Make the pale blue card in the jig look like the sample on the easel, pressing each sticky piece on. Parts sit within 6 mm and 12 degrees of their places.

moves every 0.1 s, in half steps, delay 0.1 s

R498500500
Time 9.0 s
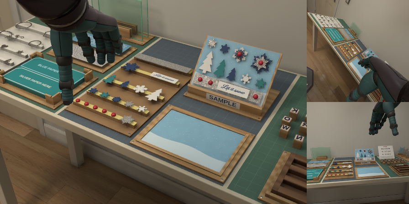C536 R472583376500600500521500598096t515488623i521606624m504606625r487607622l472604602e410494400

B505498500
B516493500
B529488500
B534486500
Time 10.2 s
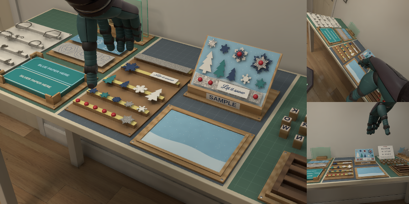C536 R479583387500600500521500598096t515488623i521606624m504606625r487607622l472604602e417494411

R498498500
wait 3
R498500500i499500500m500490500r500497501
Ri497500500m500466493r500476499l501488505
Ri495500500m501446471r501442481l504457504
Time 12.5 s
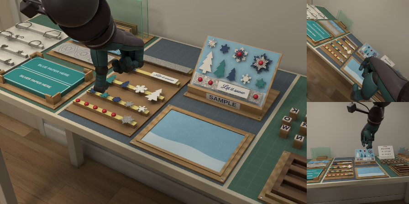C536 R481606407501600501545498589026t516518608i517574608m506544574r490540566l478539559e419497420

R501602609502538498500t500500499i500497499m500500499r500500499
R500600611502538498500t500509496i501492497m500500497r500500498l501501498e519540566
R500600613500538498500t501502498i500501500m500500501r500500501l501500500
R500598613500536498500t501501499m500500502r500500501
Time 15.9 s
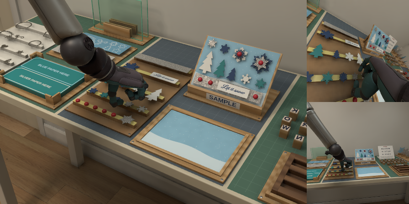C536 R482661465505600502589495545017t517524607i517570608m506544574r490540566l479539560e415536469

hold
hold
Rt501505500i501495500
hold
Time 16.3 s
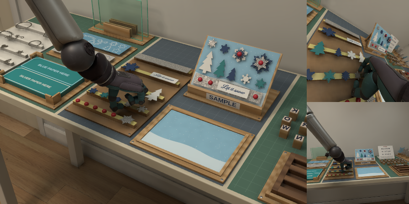C536 R482663465505600502589495545015t517525607i517568608m506544574r490540566l479539560e414539470

Ri500495500
Ri500495500
Rt500501500i500495500
Rt500502500i500500499
Rt500503499i500501499
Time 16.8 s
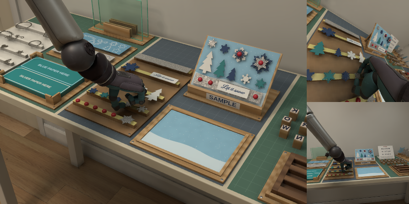C536 R482663465505600502589495545007t518531607i518564608m506544574r490540566l479539560e414539470

Rt500500499i501498499
Rt500501499i501494499m500500499r500500499l500500499
Rt500502499i501493498m500500497r500500497l500500497
Ri500495498
Rm500500497r500500497l501500497
Rm500500497r500500497l501501498
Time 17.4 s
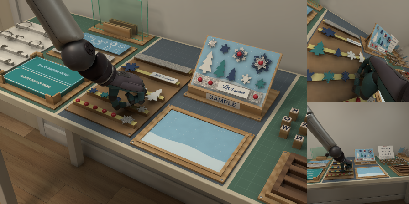C536 R482663465505600502589495545007t518531606i518562608m506544571r490540563l478539557e414539470

Rm500500497l500501498
Rt500502499r500501498
hold
hold
R498496498
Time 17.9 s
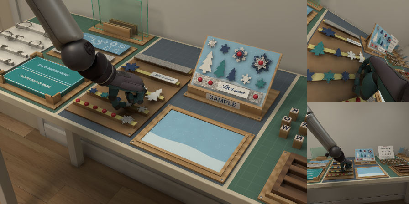C536 R482663465505600502589495545006t518531606i518562608m506544568r490541560l478540555e414539470

R498490498
R498478498
R504466498
R521456492
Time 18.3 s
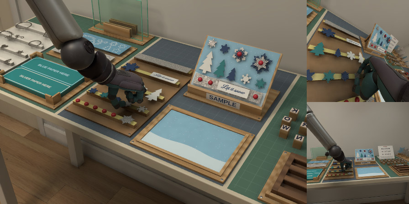C536 R482661465505600502589495545006t518531606i518562608m507544568r490541560l478540555e414537470

R546454485
R577462474e560466446
R604474467e583480434
R623492463e598502428
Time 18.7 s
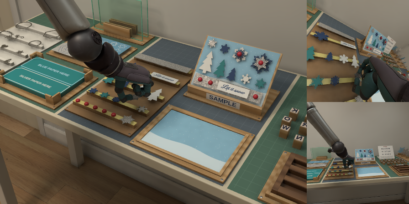C536 R489655463505600502589495545006t518531606i518562608m507544568r490541560l478540555e417532466

R629510461e600522430
R612528466
R590536471
R556530480
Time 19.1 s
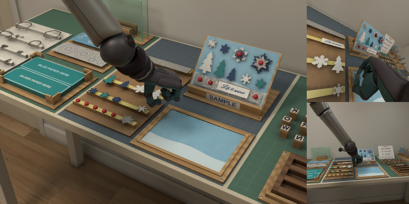C536 R509658457504600502589495545006t518531606i518562608m507544568r490541560l478540554e434536453

hold
hold
hold
hold
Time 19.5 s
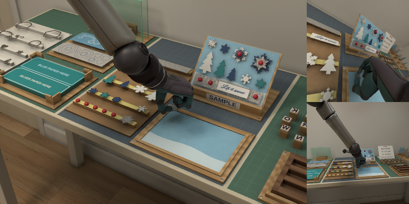C536 R512660456505600502589495545006t518531606i518562608m507544568r490541560l478540554e437539452

hold
R498514500500498500500
R498528500500496500500
R498536500
R500530498
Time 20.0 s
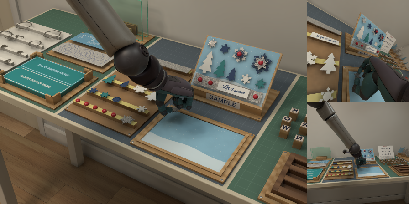C536 R513663456505600502589495546006t518531606i518562608m507544568r490541560l478540554e438542453

R498520498
Ri501497499m500500499
Rt500501500i500499500m500500499
Rt500499500i500501500m500500501
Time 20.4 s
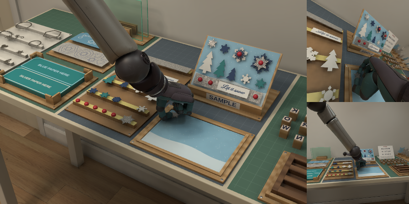C536 R513665456505600502588495547006t518531606i518562607m507544568r490541560l478540554e438544453

Rt500496501i500503500m500500501
Rt499494501i499505500
hold
Ri499504501
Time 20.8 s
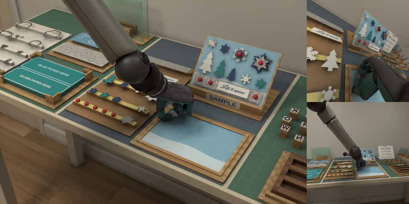C536 R513666456505600502588495547010t518529606i518564607m506544568r490541560l478540554e438544453

Rt500497501
R498498500t500497501i499504501
R500488500500500502500t500497501
R496476498497500506500t500497501i499504501
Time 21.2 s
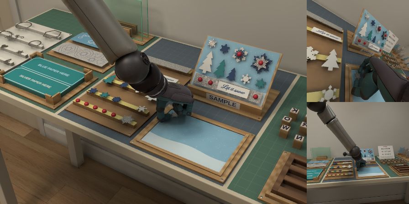C536 R512666456504600502588495547014t517526606i517566607m506544568r490541560l478540555e438544453

R483474490495500512500i499504501
R466480480493500513500t500501500i500501500m500500502r500500502l500500501e506452466
R466494478495500512500m500500504l501499503e507470475
R475506485i500499500m500500504r500500502l501498503
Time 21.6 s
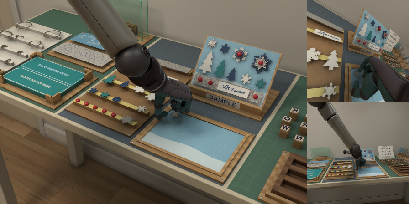C536 R509663454499600499588502547016t517525607i517569608m506543570r490541562l478540556e439538449

R488514495i500499500m500500503r500500502l501499503
R494518497m500500502r500500502l500500502
Rr500500502
Rr500500502l500500501
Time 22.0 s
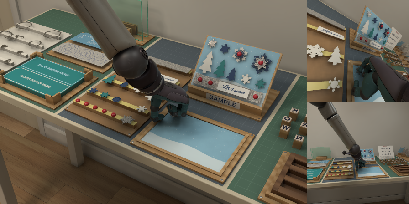C536 R508665453497600499588503547015t517526606i517568607m506543573r490541564l479539559e440538449

hold
Rr500499501
R496506498
hold
R496504498i499501502
R496490498
R492474499t500499500i499503503
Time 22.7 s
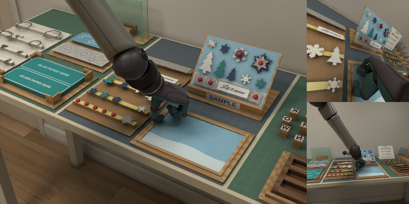C536 R508665453498600499588503547015t517526606i517567607m506543574r490540566l479539559e440539449

R477456506i499503502
R458440518500500498500t500499500i500502500m500500501
R426434536500500496500i500500499
R400438552502502496500
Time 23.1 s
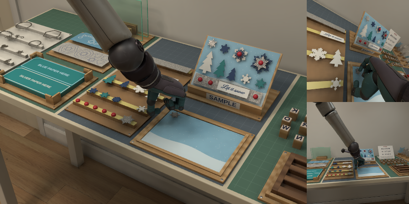C536 R503658455498600499588502547017t517525606i517570609m506543574r490540566l479539559e434532451

R379450562503502494500i500499499e384450568
R368462566503502494500
R362476568503502494500
R362488570503502494500e342506588
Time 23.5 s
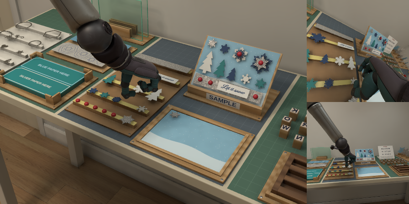C536 R485651465501600500589499546017t517524606i517570608m506543575r490540566l479539559e416526462

R360500570503502494500e319534593
R364508568503502494500e303558590
R379516562e309572574
R400520552502500496500e331574554
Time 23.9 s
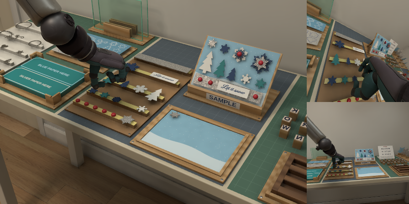C536 R465652476503600501589496545017t517524606i517570608m506543575r490540566l479539559e389532476

R432516535e378562533
R462512518502500498500e421544520
hold
R494502501
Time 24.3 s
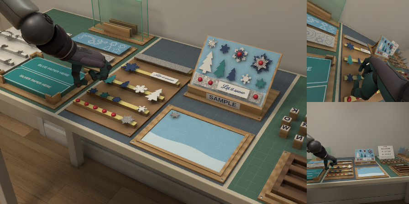C536 R456654481505600502589495545017t517524606i517570608m506543575r490540566l479539559e373540480

R498500500
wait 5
R502500498
hold
hold
R498526504e483542512
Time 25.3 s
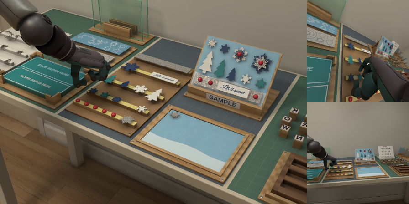C536 R456654481505600503589495545017t517524606i517570608m506543575r490540566l479539559e373540480

R497548508e468578521
R495556508e463592522
R498546504e468580517
R498528500
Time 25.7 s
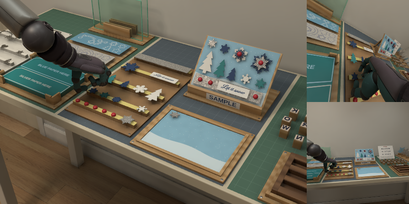C536 R456660482505600502589495545017t517524606i517570608m506543575r490540566l479539559e370548482

hold
R500506498
Rt501505500i501495500
hold
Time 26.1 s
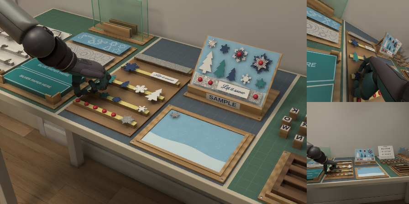C536 R456663482505600503589495545017t517525606i517569608m506543575r490540566l479539559e367554483

Ri500495500
Rt500502500i500495500
Ri501495500
Rt500502500i500500499
Rt500503500i500501500
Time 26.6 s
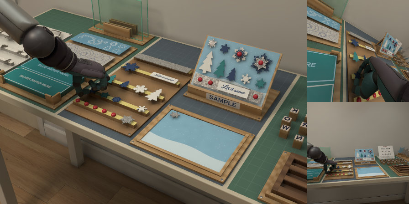C536 R456663482505600503589495545008t518530607i518563608m507543575r490540566l479539559e367555483

Rt500500499i500498499
Rt500501499i501495499m500500498r500500499l500500499
Rt500502498i501494498m500500497r500500497l500500498
Rm500500497l501500497
R500496498m500500497r500500497
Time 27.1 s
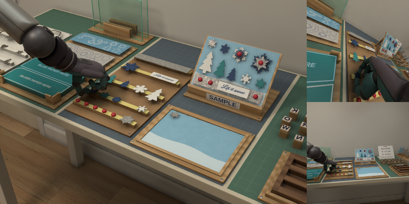C536 R456663482505600503589495545006t518531605i518562607m507543572r490540563l479539557e367555483

R500490498m500500497l501501498e490502499
R500478498m500500497r500501498e480498498
R504466496m500500497r500501498l500501498
R524458486t500501500i500497499
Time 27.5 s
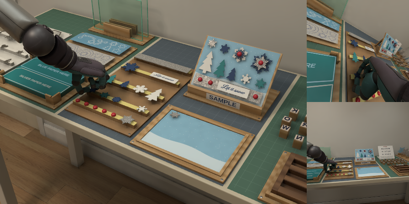C536 R456661482505600502589495545006t518532606i518562608m507544568r491541561l479540555e365554483

R551454473r499501498
R585458457500500500500
R613464442t500501499
R630472431e633496496
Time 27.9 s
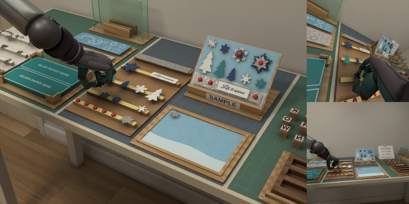C536 R465654477505600502589495545006t518531606i518561608m507543567r490541559l479540554e374551483

R639480426e644504489
R641490424e653508478
R643498425e656508466
R643506425
